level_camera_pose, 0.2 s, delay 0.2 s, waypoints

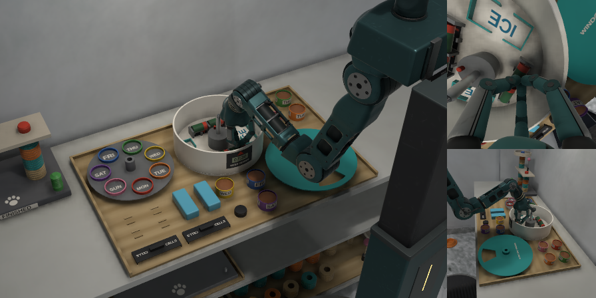R 49 1256 1436, 6 100 3, 47 0 -88, 0, tips 0 -10 151, 7 4 151, -6 4 151. Base. Camera 1333, 0 67 74, 100 0 0
R512814609506600503547500412000t500500500i500500500m500500500 B500500500

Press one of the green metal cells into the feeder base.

R512815609506600503547500412008t500498502i504502502m496502502
